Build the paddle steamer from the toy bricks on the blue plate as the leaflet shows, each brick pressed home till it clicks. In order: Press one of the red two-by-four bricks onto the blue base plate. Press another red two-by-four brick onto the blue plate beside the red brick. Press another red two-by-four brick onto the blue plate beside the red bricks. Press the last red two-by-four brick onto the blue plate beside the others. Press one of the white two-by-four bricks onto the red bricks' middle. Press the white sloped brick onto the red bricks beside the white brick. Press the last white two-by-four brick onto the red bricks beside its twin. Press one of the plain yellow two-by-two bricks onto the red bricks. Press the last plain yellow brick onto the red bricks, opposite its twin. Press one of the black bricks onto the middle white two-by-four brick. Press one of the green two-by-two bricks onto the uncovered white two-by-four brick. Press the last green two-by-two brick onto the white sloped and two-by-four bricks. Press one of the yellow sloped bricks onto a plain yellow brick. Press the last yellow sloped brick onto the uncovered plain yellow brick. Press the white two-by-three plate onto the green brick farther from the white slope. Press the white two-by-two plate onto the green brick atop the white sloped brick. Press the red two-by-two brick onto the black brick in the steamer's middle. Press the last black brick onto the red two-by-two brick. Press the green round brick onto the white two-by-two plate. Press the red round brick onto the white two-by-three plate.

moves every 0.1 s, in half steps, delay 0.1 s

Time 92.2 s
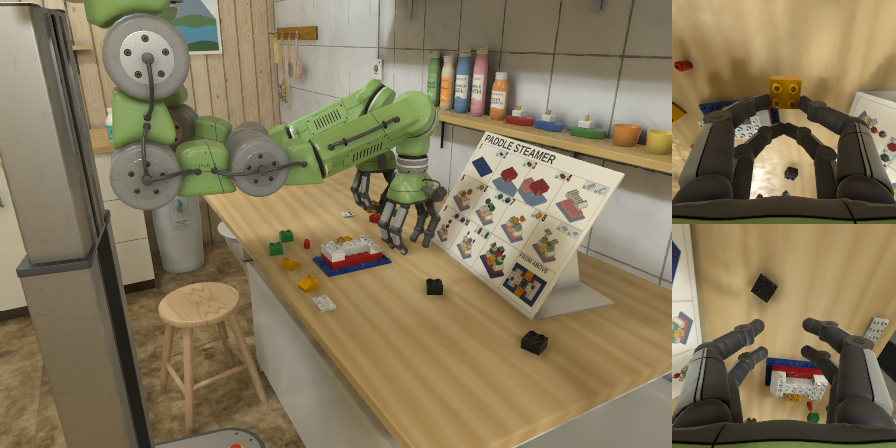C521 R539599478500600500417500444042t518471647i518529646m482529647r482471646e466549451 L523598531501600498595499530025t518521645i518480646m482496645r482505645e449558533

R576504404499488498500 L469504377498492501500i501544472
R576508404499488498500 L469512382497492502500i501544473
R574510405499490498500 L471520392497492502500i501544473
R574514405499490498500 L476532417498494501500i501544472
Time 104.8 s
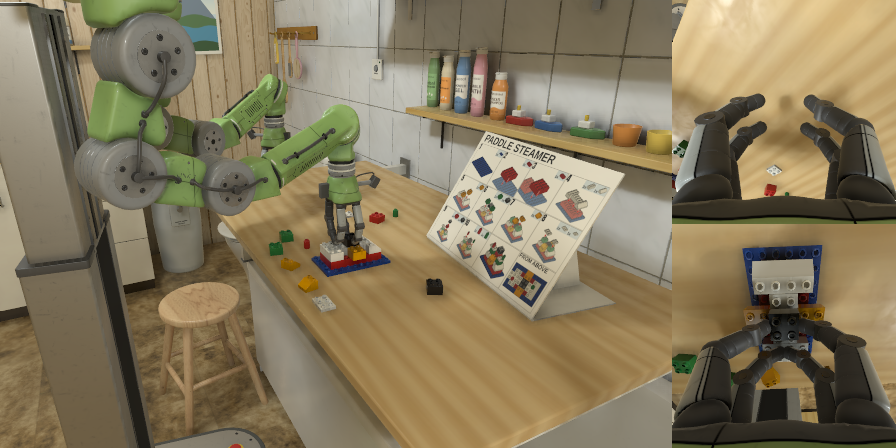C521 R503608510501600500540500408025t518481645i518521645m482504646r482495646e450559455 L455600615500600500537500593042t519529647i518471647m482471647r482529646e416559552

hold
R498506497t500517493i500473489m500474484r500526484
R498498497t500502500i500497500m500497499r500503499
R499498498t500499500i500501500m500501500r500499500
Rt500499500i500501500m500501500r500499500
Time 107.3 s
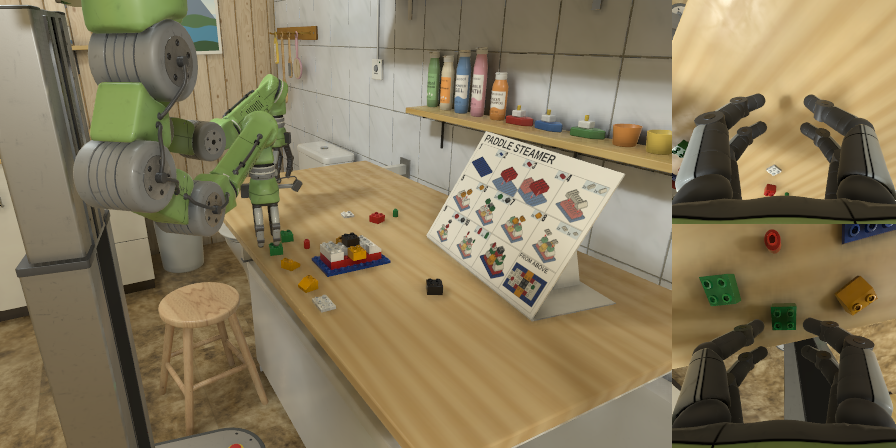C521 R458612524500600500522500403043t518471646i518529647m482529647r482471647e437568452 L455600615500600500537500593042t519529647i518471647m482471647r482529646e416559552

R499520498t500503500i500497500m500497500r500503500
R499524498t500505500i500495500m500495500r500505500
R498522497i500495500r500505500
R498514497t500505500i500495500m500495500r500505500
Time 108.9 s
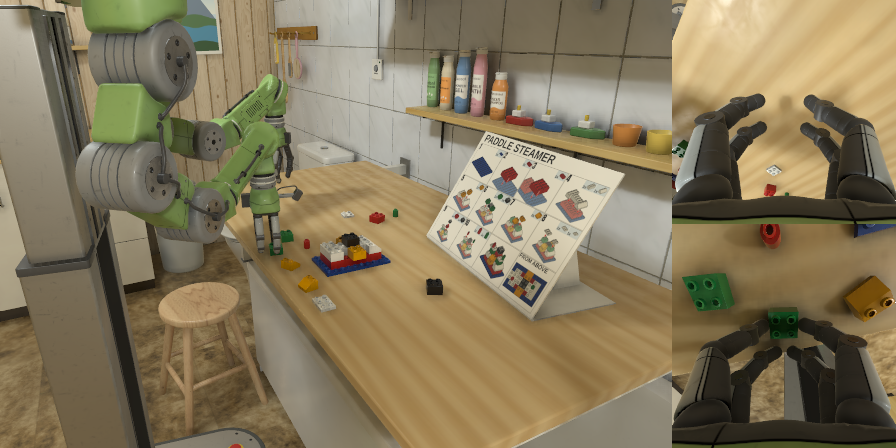C521 R458618524500600500522500403031t518477647i518523647m482510647r482490647e437571452 L455600615500600500537500593042t519529647i518471647m482471647r482529646e416559552

Rt500507498i500490497m500492496r500508496
Rt500520492i500472488m500476485r500524485
Rt500530485i500458476m500463471r500537471
R499496498t500533483i500456473m500461469r500539468
R501484497i500456473m500461469
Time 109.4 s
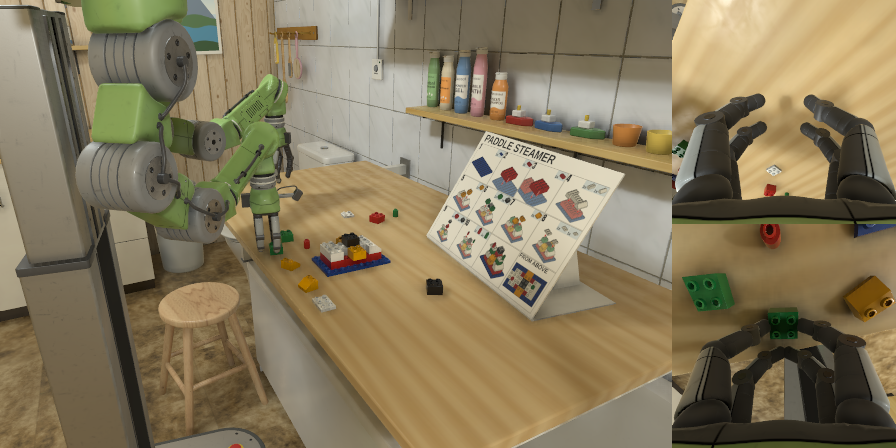C521 R458618524500600500522500403025t518479646i518521646m482505645r482495645e437571452 L455600615500600500537500593042t519529647i518471647m482471647r482529646e416559552

R503470494m500461470r500539469
R522450483500498500500
R545436470500492500500
R571438455500488500500
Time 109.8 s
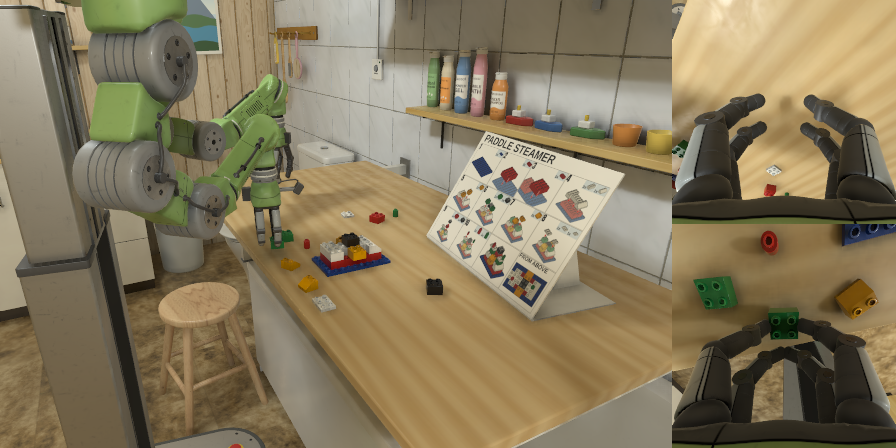C521 R460612523500600500523500403025t518480646i518521646m482505645r482496645e437568452 L455600615500600500537500593042t519529647i518471647m482471647r482529646e416559552

R589450442500486500500
R598468437498484501500
R596482438499482498500
R583498448499486498500
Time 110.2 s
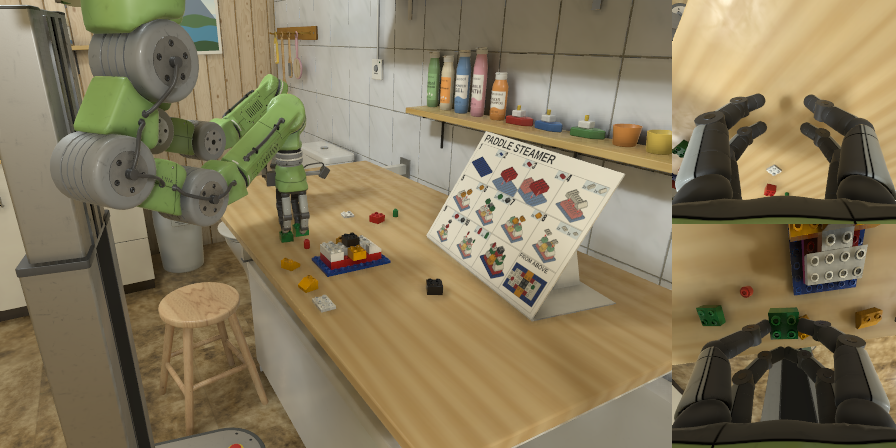C521 R477602513499600501532501405025t518480646i518521646m482505645r482496645e439561449 L455600615500600500537500593042t519529647i518471647m482471647r482529646e416559552

R564508459499488498500
R540514473
R521514484499496498500
R508510493
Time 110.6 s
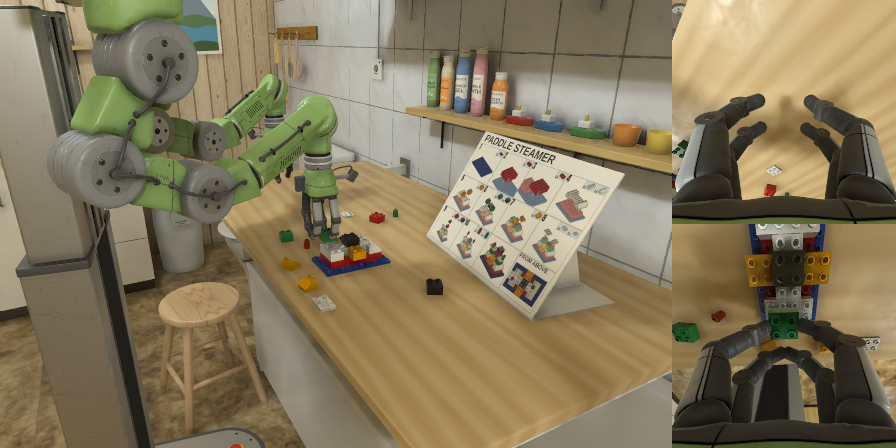C521 R491603505499600501540501409025t518480646i518521646m482505645r482496645e442560448 L455600615500600500537500593042t519529647i518471647m482471647r482529646e416559552

hold
hold
hold
R499504498501502497500
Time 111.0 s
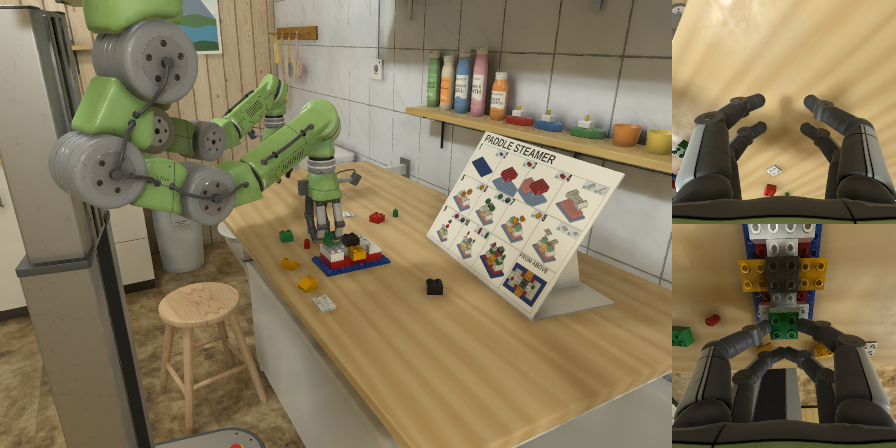C521 R492604504500600500541500409025t518480646i518521646m482505645r482496645e442560448 L455600615500600500537500593042t519529647i518471647m482471647r482529646e416559552

R499508498
R497510499
R499508498
R499508498
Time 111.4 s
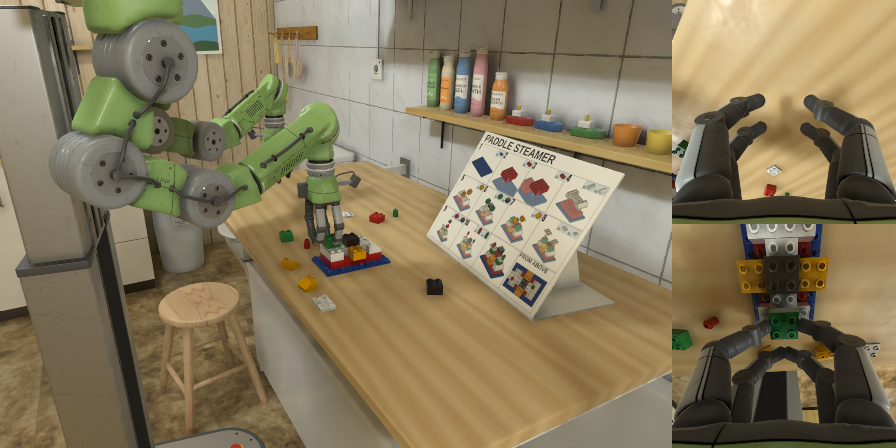C521 R492606504501600501540500408025t518480646i518521646m482505645r482496645e442562448 L455600615500600500537500593042t519529647i518471647m482471647r482529646e416559552

R498510497
R498510497
R498512497
R498516497
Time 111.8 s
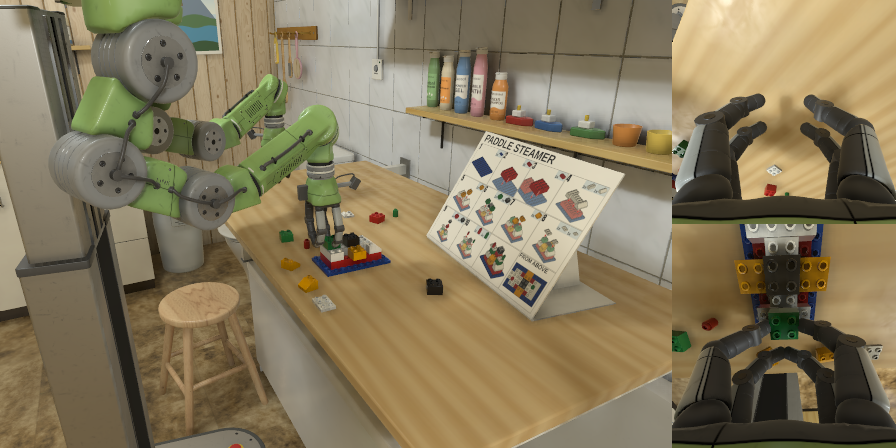C521 R492607504501600501540500408025t518480645i518521646m482505645r482496645e442562448 L455600615500600500537500593042t519529647i518471647m482471647r482529646e416559552

R498518497
hold
hold
hold
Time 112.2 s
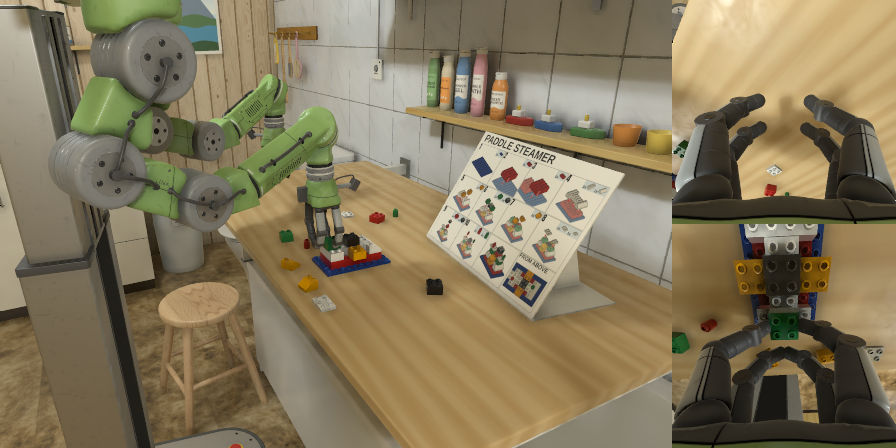C521 R492608504502600501540500408025t518481645i518521646m482505645r482496645e442563448 L455600615500600500537500593042t519529647i518471647m482471647r482529646e416559552

R498506497t501524489i500465483m500469479r500531479
R498498497t500508497i500487496m500488494r500512494
Rt500499500i500500501m500500501r500499500
Ri500501500m500501500
Rt500499500i500501500m500501500r500499500
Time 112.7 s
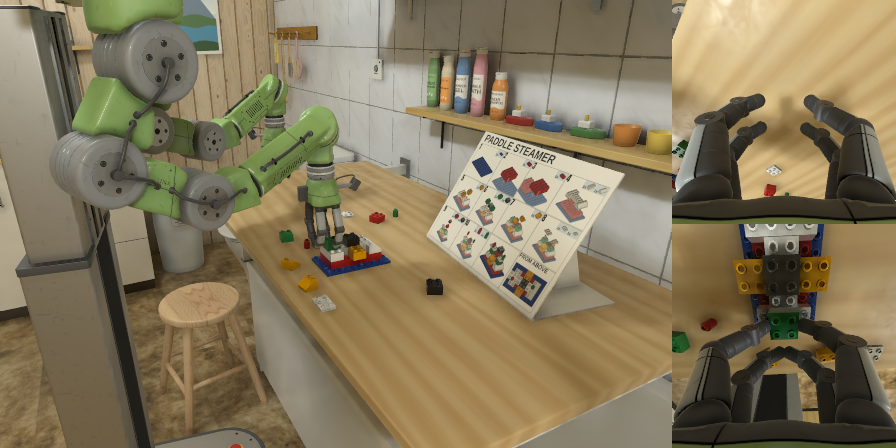C521 R493607504501600501540500408028t518478646i518522646m482506646r482493646e442563448 L455600615500600500537500593042t519529647i518471647m482471647r482529646e416559552

R498496497t500499500i500501499m500502499r500499499
R500484496t500494500i500505500m500507500r500494500
R497468499t500490500i500509500m500516500r500484500
R486454515500502500500i500507500m500518501r500482501
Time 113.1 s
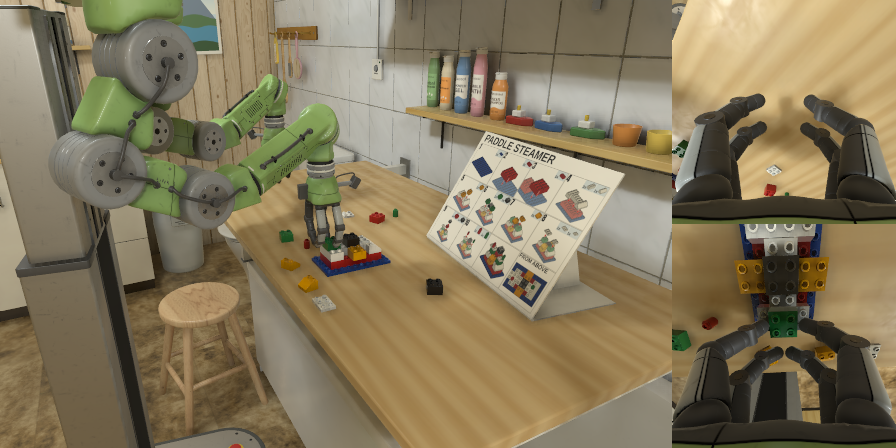C521 R493606504501600501540500408033t518476646i518524646m482509645r482492645e442562448 L455600615500600500537500593042t519529647i518471647m482471647r482529646e416559552

R472448536500504500500t500498501i500501500m500512501r500487501
R452460564498506501500t500499501i500501501m500509501r500490501
R432482587498508501500t501501500i500499500
R423504599501508502500t501501500i500499500
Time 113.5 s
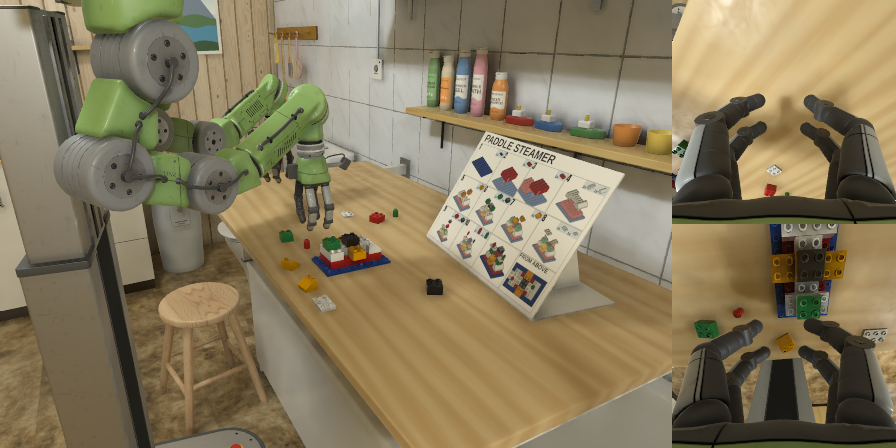C521 R485597514501600500537499407046t518469647i518530647m482526646r482473647e443557452 L455600615500600500537500593042t519529647i518471647m482471647r482529646e416559552

R423520599501508502500t500502500m500502500
R427532594501508502500
R432540587503508501500
R446548567
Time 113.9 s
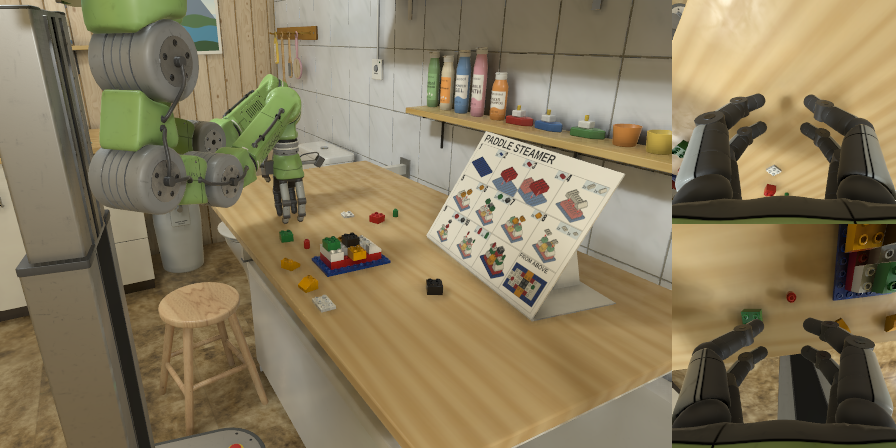C521 R470602535500600498532498405043t518471647i518529646m482529647r482471647e443559464 L455600615500600500537500593042t519529647i518471647m482471647r482529646e416559552

R462550547503504501500
R477542525
R490530510
R498516501
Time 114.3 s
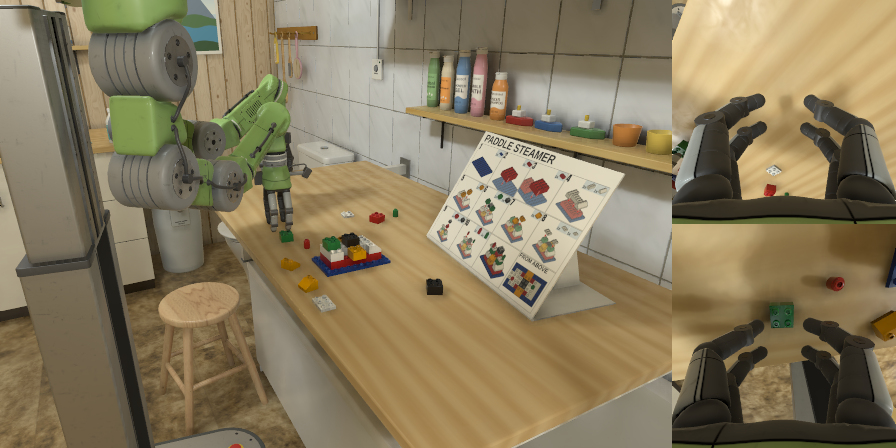C521 R462611544500600498529498404043t518471647i518529646m482529647r482471647e442564472 L455600615500600500537500593042t519529647i518471647m482471647r482529646e416559552

hold
R500500496503500501500
hold
hold
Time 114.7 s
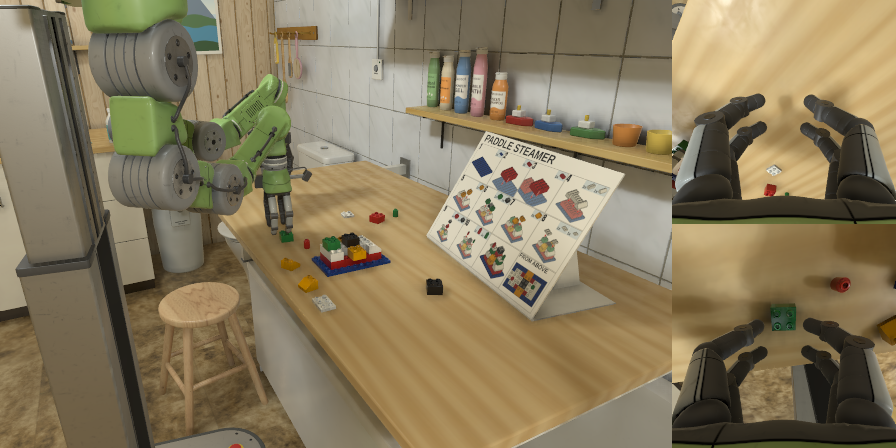C521 R463612544500600500529500404043t518471647i518529646m482529647r482471647e442566471 L455600615500600500537500593042t519529647i518471647m482471647r482529646e416559552

R499510498
R497520499t500503500i500498500m500497500r500503500
R499524498t500505500i500495500m500495500r500505500
R499520498r500505500
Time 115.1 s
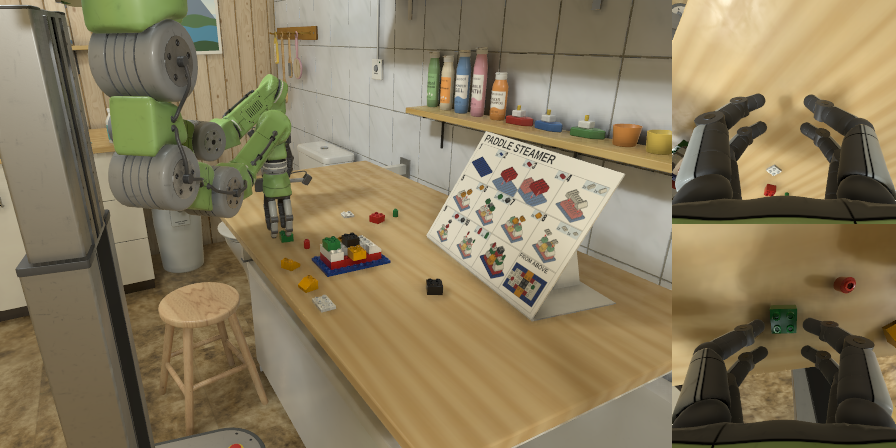C521 R462615544500600500529500404040t518472647i518528646m482528647r482472647e442567471 L455600615500600500537500593042t519529647i518471647m482471647r482529646e416559552

R498514497t500505500i500495500m500495500r500505500
R498508497t500505500i500495500m500495500r500505500
Rt500505500m500495500r500505500
Rt501500500i500501500m500495500r500505500
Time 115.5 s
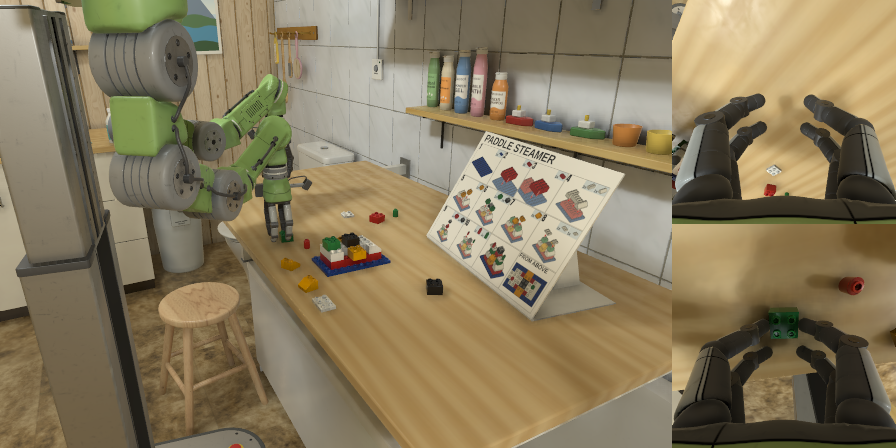C521 R462618544500600500529500404029t518478647i518523647m482522647r482478647e442568470 L455600615500600500537500593042t519529647i518471647m482471647r482529646e416559552

Rt500499500i500501500m500495500r500505500
Rm500495500r500505500
Rm500495500r500505500
Rm500495500r500505500
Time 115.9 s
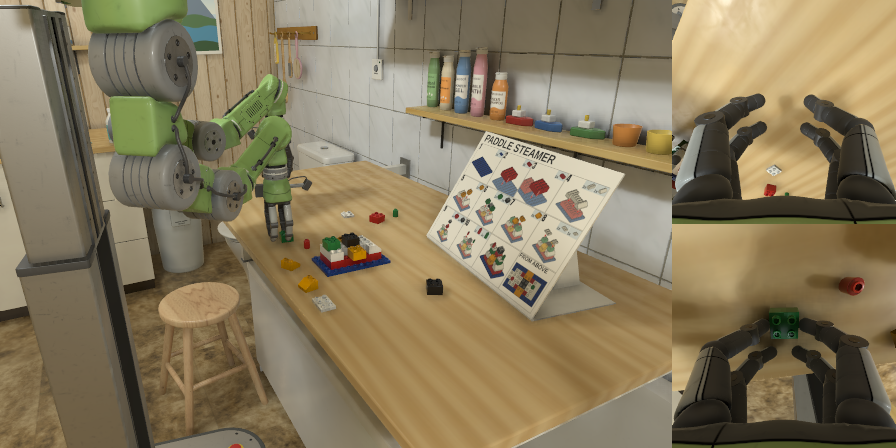C521 R462618544500600500529500404031t518477647i518524647m482516647r482484647e442568470 L455600615500600500537500593042t519529647i518471647m482471647r482529646e416559552

Rm500495500r500505500
Rm500495500r500506500
Rm500495500r500506500
Rm500495500r500506500
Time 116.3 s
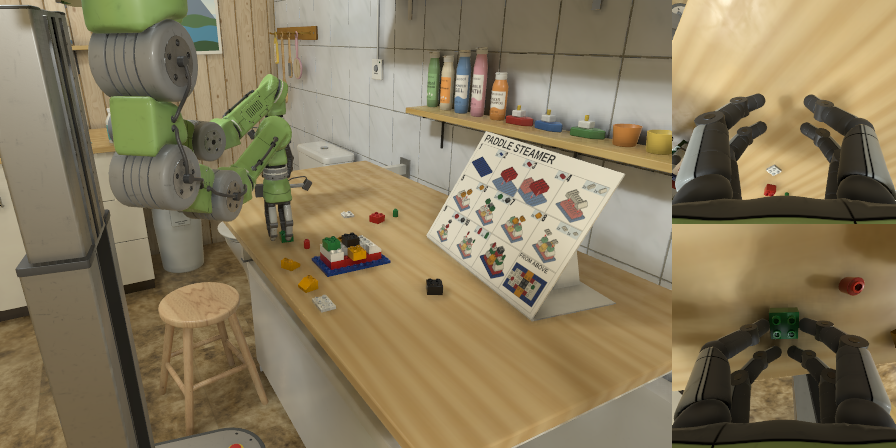C521 R462618544500600500529500404031t518477647i518524647m482511647r482489647e442568470 L455600615500600500537500593042t519529647i518471647m482471647r482529646e416559552

Rm500495500r500505500
Rt500507498i500491497m500492496r500509496
Rt500520492i500472489m500475485r500525484
Rt500503499i500497499m500495498r500505498
